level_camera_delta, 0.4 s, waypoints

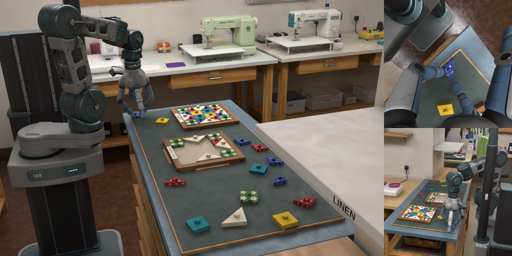R -225 503 1391, 0 100 0, 95 0 30, 31, tips 0 -25 157, 124 0 138, 0 25 158, -124 0 138. Base. Camera 547, -1 39 92, 100 4 0

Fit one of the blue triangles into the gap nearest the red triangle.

R500507500500500500491t500504500i500500500m500495500r500500501 B500500500
